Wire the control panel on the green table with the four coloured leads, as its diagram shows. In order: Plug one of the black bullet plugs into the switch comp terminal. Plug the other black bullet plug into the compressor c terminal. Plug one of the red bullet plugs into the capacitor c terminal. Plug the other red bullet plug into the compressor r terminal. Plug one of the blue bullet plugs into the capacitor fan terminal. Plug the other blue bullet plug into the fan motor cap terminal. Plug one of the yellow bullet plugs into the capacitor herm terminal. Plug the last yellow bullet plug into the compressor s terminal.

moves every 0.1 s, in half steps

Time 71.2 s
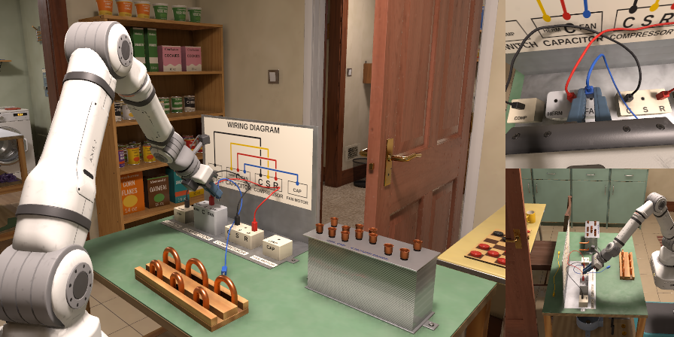C513 R475590551549571551572500431011e434492449

R501524502
R500518500
R501516502
R501518502
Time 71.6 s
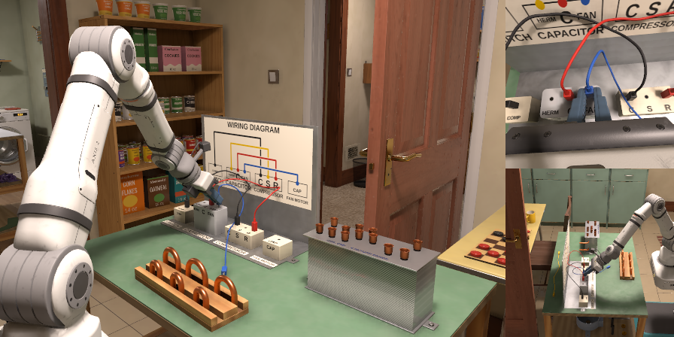C513 R475594551549570551572500431011e435493451

R501522502
R501528502
R501534502
R502534503
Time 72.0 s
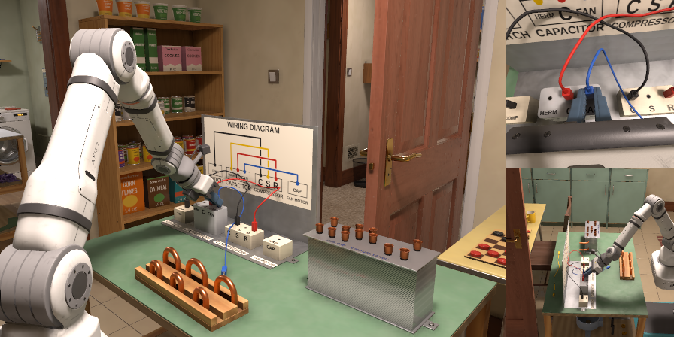C513 R475596551550569552572500431012e435494452

R501524502
R501514502
R500504500
R500500500
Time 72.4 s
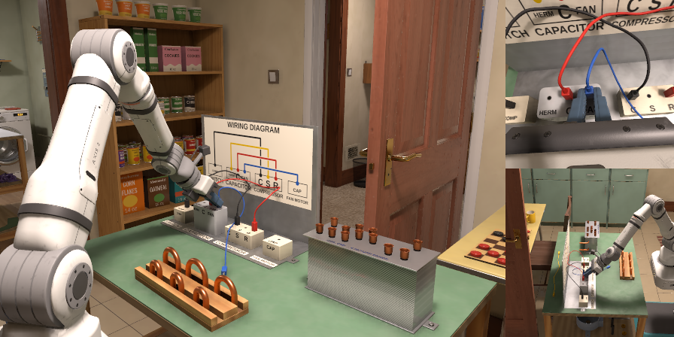C513 R475596551550570552572500431011e435494452

R499496498
hold
hold
R499496498500500500515
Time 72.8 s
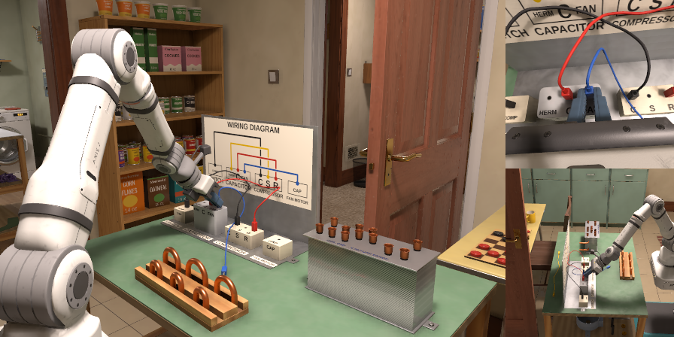C513 R475596551549570551572500431011e435494452

hold
hold
hold
R500500500
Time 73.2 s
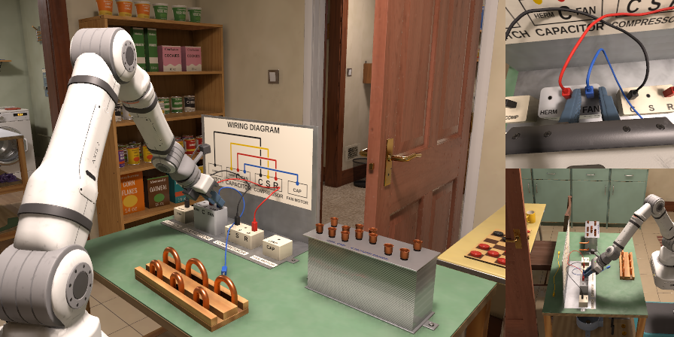C513 R475596551549570551572500431026e435494452

hold
R499498498
R491492489
R480482478
R464472460495500504500
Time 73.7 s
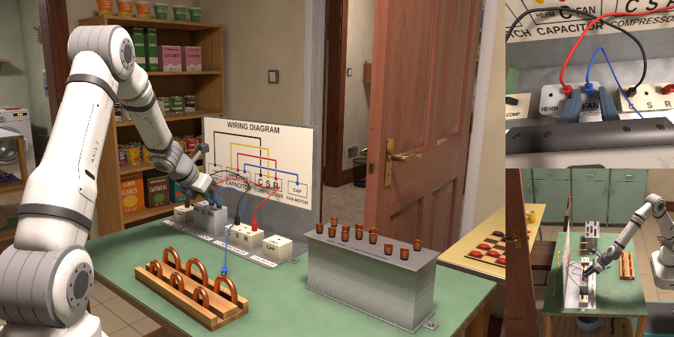C513 R473594549549570551572500431026e434492449

R454468447490500510500
R460482442482500516500
R474502444476498524500
R485520448471494528500
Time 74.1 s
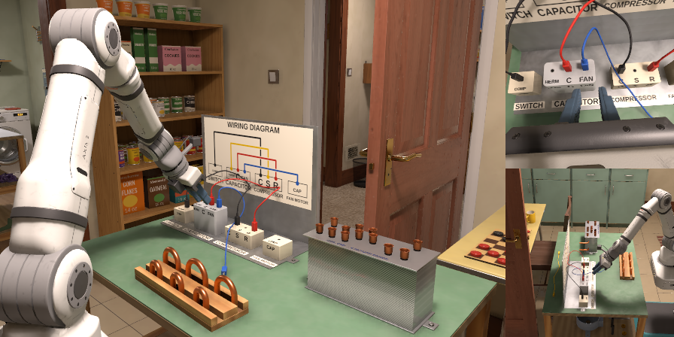C513 R466591538542580543572500431026e432486440

R490524452469492529500
R495522451468490527500
R500520452470486526500
R506520449470484526500
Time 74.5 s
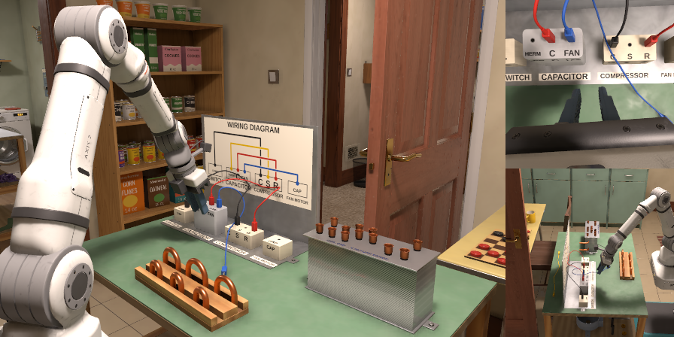C513 R465595528523594527577500436026e435486439

R509516450470482523500
R509514450469482522500
R510514449469480522500
R515512450469480519500
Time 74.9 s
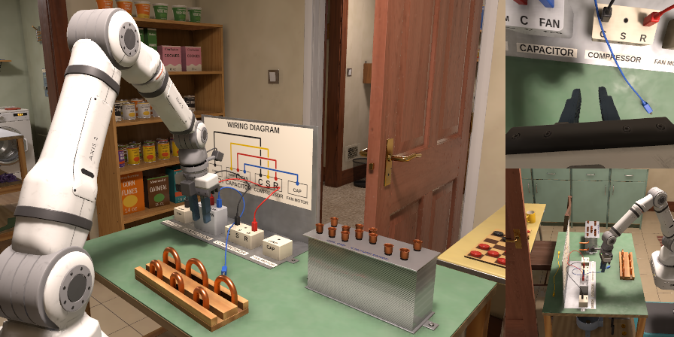C513 R467598518505600508585500447026e440488440

R517512451468480517500
R518510448467480516500
R519510447467478516500
R522510447468478515500
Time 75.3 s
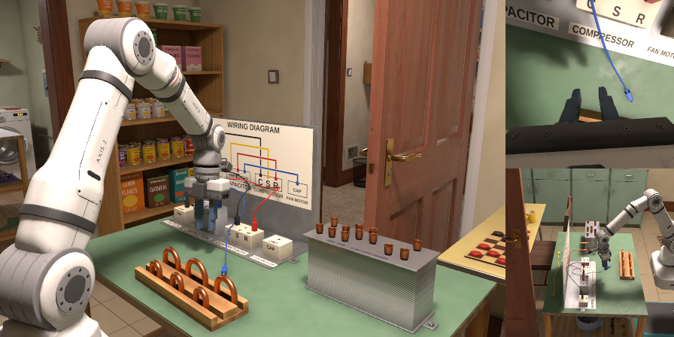C513 R470600508494599486591500460026e445491444

R525510447469478512500
R526508446467478510500
R528504445466476509500
R529502447466478509500
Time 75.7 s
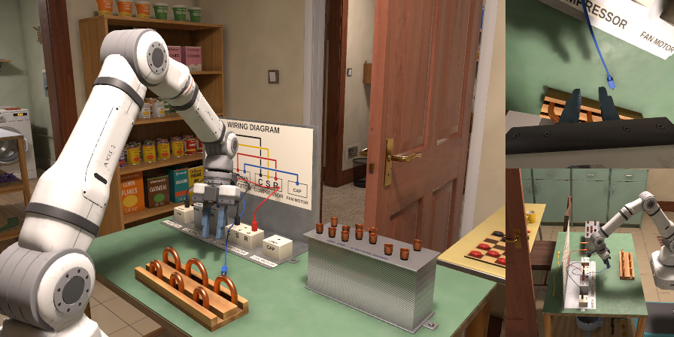C513 R476602497490592463597500474026e450495449

R530502448465478507500
R530502454464478506500
R526504459465478504500
R518508471470482503500
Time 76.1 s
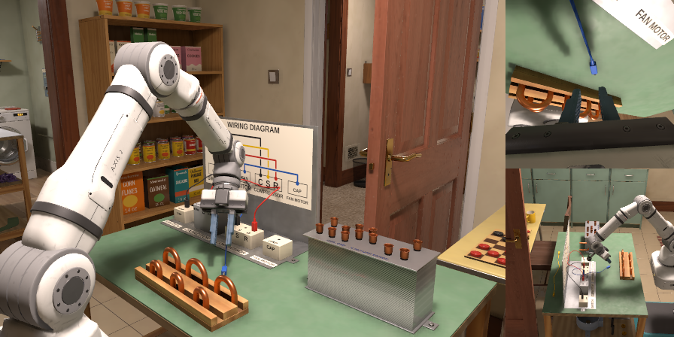C513 R482602488494580441599500489026e454501454

R512510483476486501500
R507510492483490501500
R502506496487492500500
R500502497
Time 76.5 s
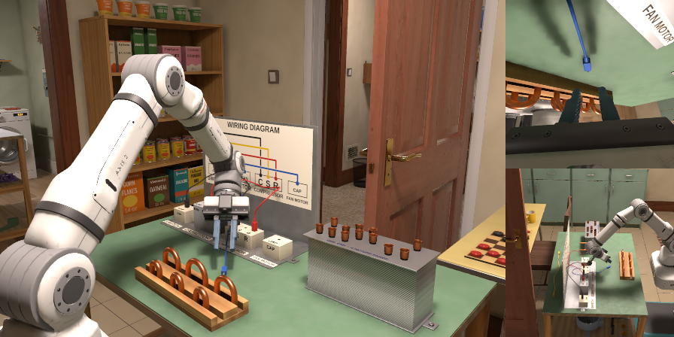C513 R483604485498571430600500497026e455505459

hold
hold
hold
hold
R500508500
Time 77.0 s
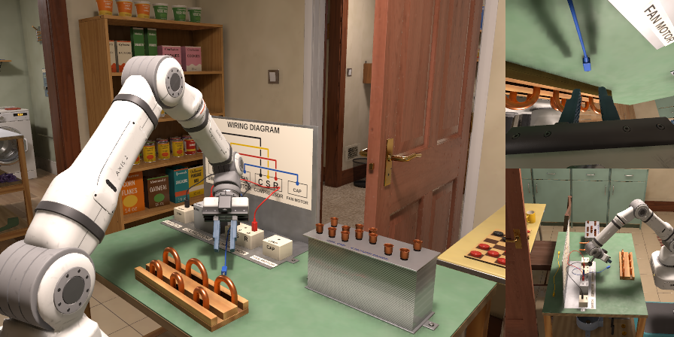C513 R483604485499571429600500498026e455506460

R499518498
R497534500
R497544500
R499546498
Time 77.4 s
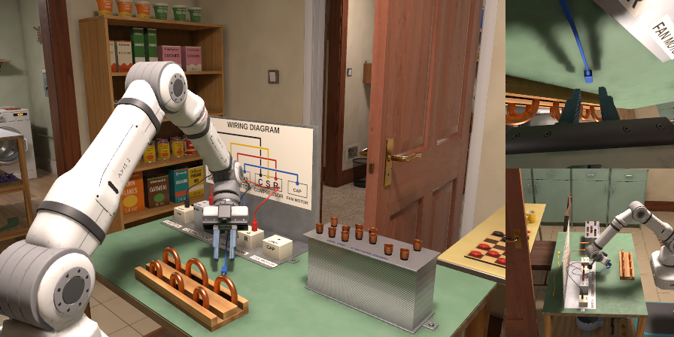C513 R483611485499571429600500498026e456508462

R499540498
R499528498
R500518500
R500508500
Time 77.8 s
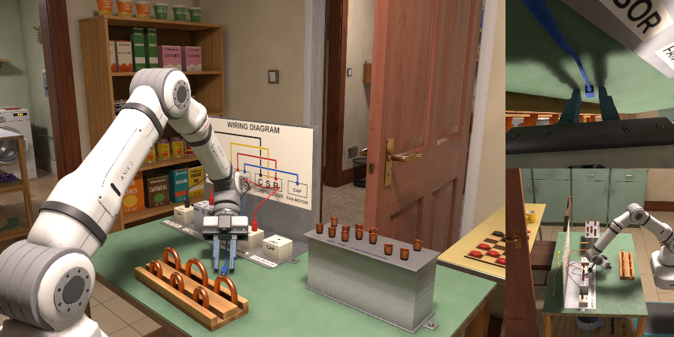C513 R483616485499571429600500498026e457511464

hold
hold
R500500500500500500474
hold
hold
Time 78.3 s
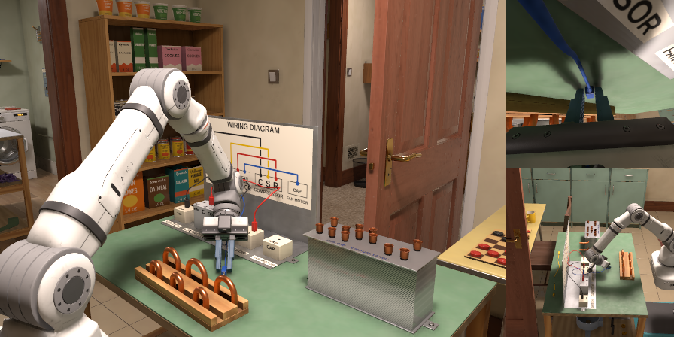C513 R483617485499571429600500498012e457512465

hold
hold
hold
R500492500
R500476500503502500500
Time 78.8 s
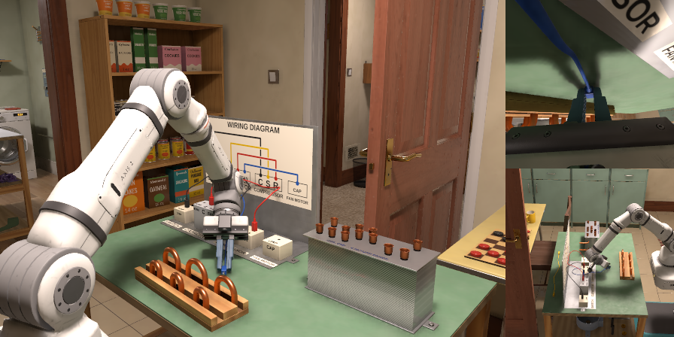C513 R483616485499571429600500498011e457511464

R502460506510506500500
R508450514519514498500
R516450523526520497500
R518452529530522497500
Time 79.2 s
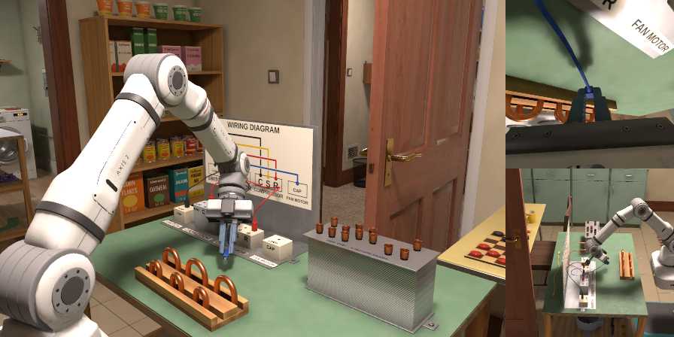C513 R485606489493580440599500488011e456505458

R519454531532522495500
R520454532533524494500
R523452533534524491500
R524450534533524490500
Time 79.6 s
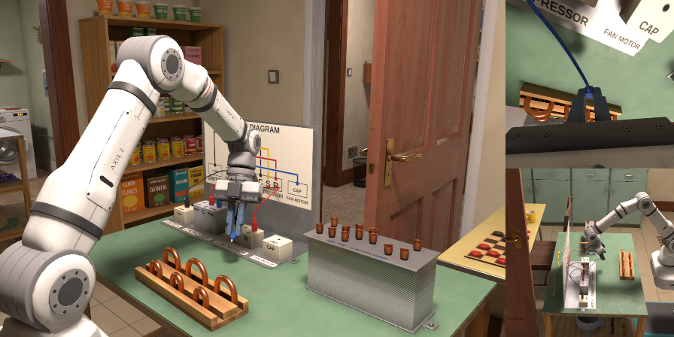C513 R489597495489592462596500472011e456497449

R524448534533524490500
R527446535531524488500
R529446533532524485500
R529446533532524485500
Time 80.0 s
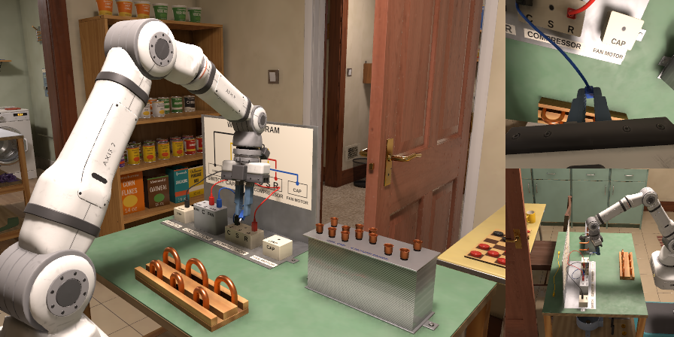C513 R494586502493598484590500456011e454491441

R529446533530524484500
R533446532529522482500
R532446531528522481500
R533442530528522481500
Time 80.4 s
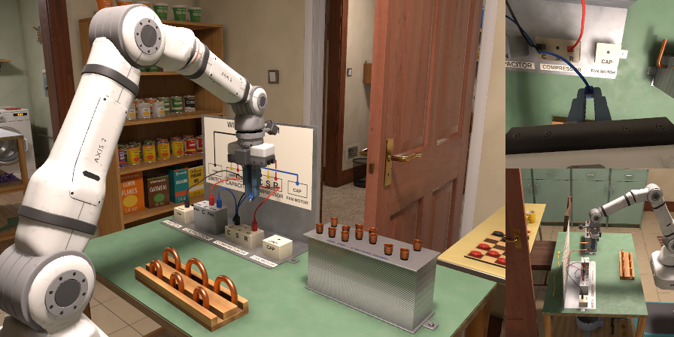C513 R501576509504600505582500442011e451487433

R538438529528522481500
R541434529528522478500
R542432528527522476500
R544430527526522475500
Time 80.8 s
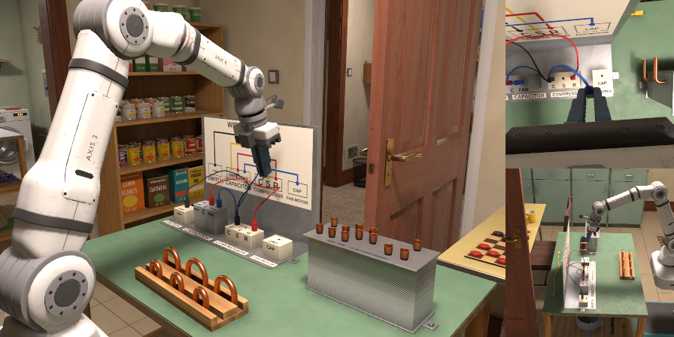C513 R509562515521595522572500430011e448483427

R544434524525522473500
R544440521523520471500
R539458518523520471500
R534484514521520471500
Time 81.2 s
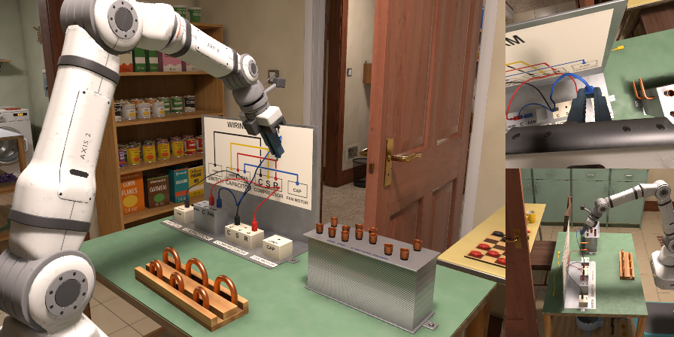C513 R517552519542585532561500421011e445481424

R525522506519518472500
R512564496517516474500
R500596487515510480500
R489612483510506487500
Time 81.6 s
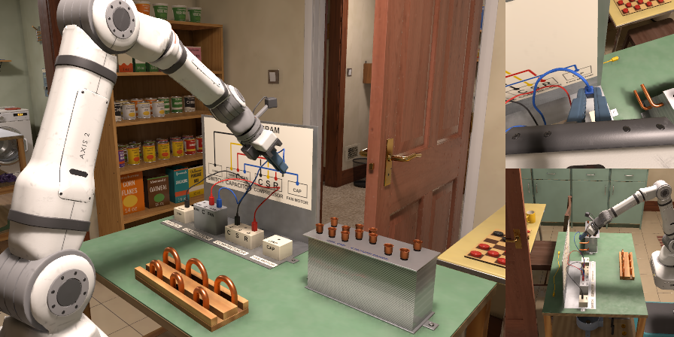C513 R520566518558573537553500415011e443481424

R487616477503502495500
R486614473500498497500
R491604472
R493588475500496500500
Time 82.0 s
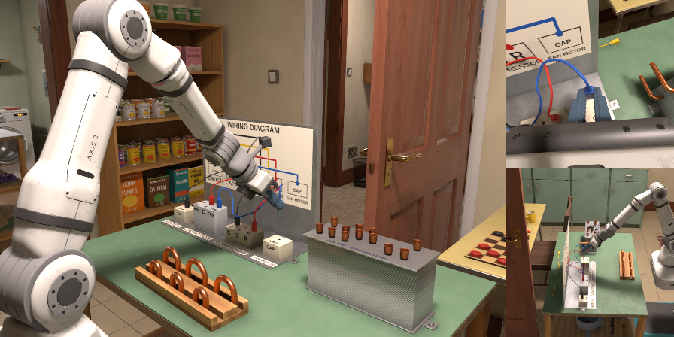C513 R517588513559571537554500416011e446484430

R495568481500496500500
R497548487502496499500
R499528493
hold
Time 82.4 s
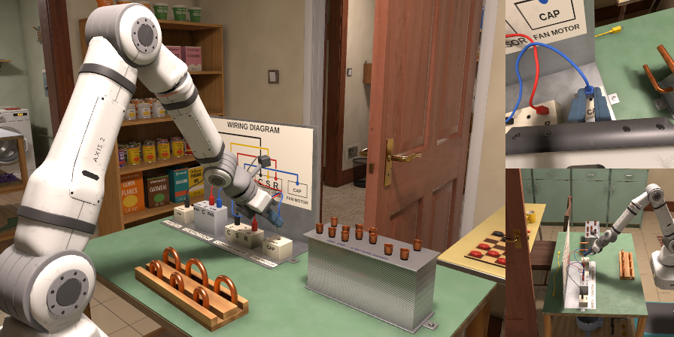C513 R517597510559571539556500417011e450486434

hold
hold
R500512503
R501524504
R501530504
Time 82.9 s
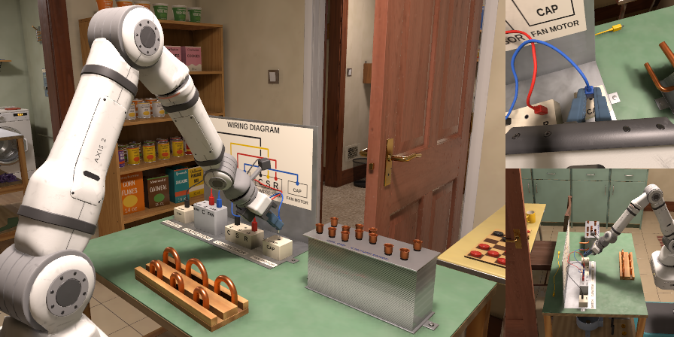C513 R517599511559571539556500417011e451487435

R501522502
R500518500
R502516499
R503518500
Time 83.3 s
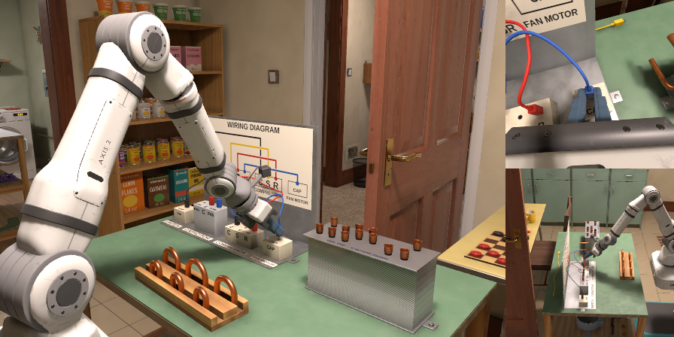C513 R517603511559571539556500417011e452489438

R503520500
R503530500
R503540500
R504542502
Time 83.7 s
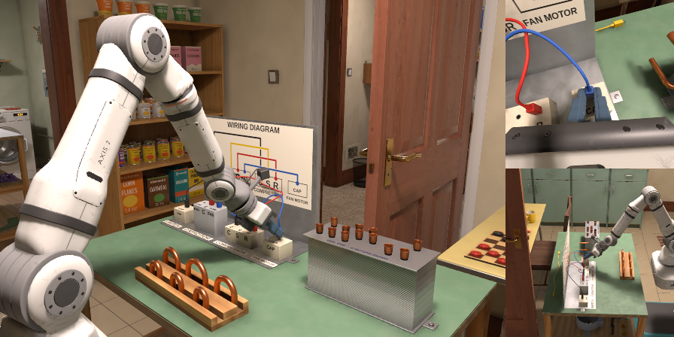C513 R517605511560569540556500417011e453490440

R504526505
R501512502
R501502502
R500498500
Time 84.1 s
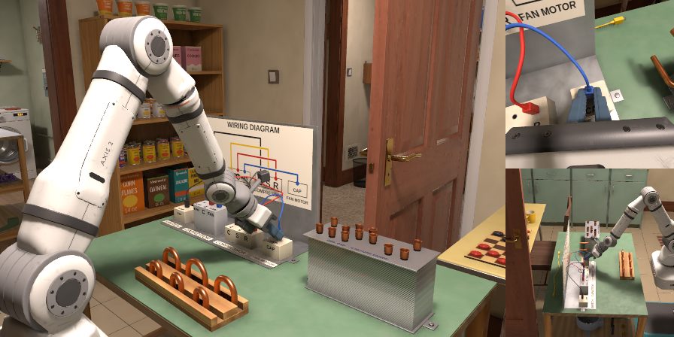C513 R517605511560570540556500417011e453490439

R500494500
hold
hold
R500494500500498500515
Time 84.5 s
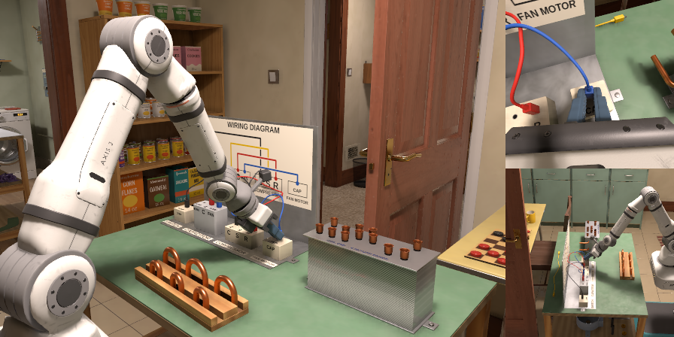C513 R517605511558571539556500417011e453490439

hold
hold
hold
R497500500
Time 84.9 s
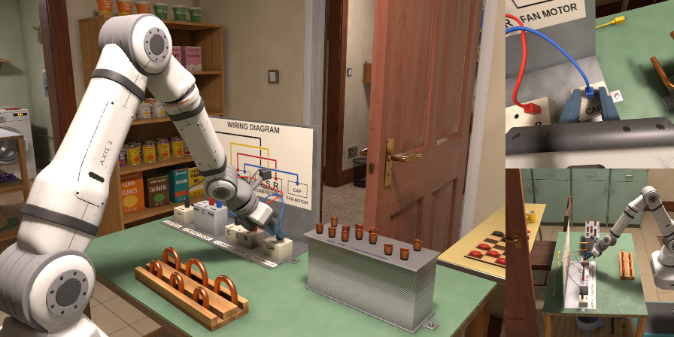C513 R517604511558571540556500417026e453490439

R488492491
R475482484
R457462471497502502500
R446450464491502507500
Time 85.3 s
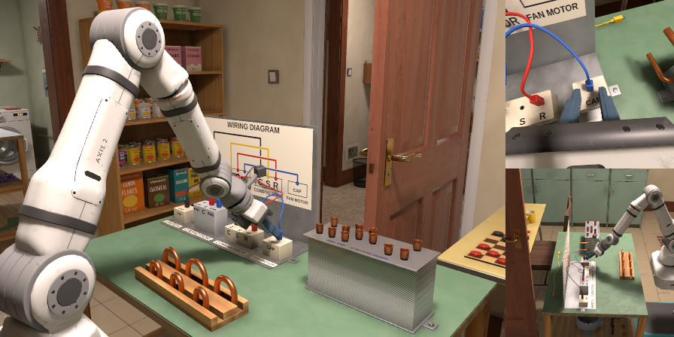C513 R513601508558572539556500417026e449487434

R458448466489500511500
R479458476485498514500
R494462482485498514500
R495464484484494515500
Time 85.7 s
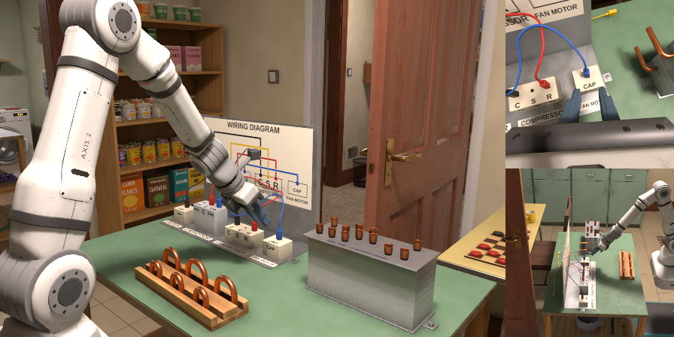C513 R507592502552579532556497418026e443481425

R508464481485488514500
R521470481484482515500
R535474483485476514500
R543478484484468512500
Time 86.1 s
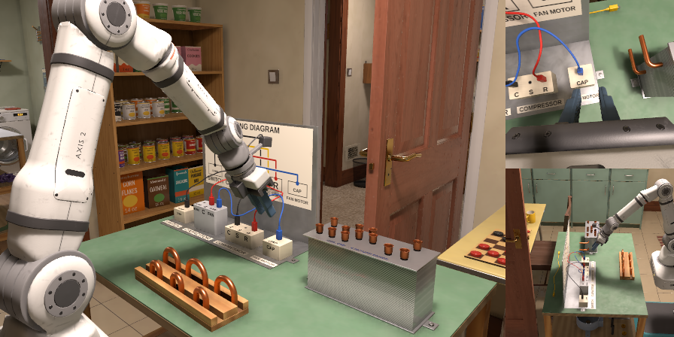C513 R510585499540587528566494425026e443480420

R554482485486464508500
R561488487487460505500
R561492490488460504500
R561496493487460503500
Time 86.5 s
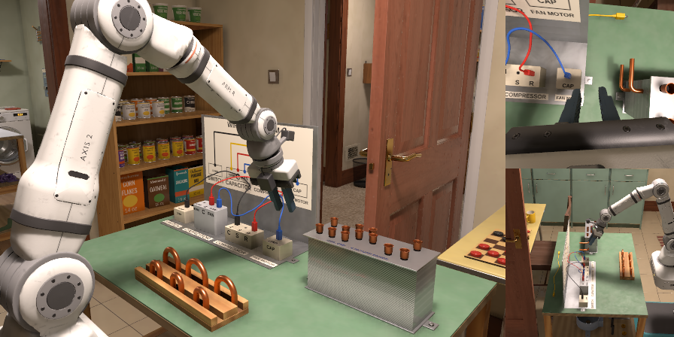C513 R522582496528592529583492445026e450482421

R560498496488460501500
R560500502490460500500
R556502507492460499500
R551504513490460497500
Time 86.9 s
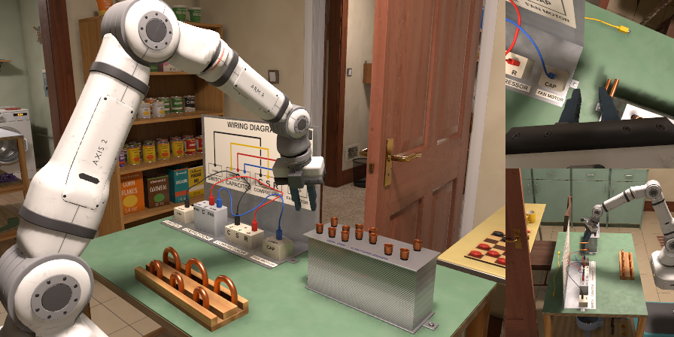C513 R534582496519594529595490470026e460486424

R550506519490458497500
R547508524492458496500
R548514529492460496500
R544518534493460495500
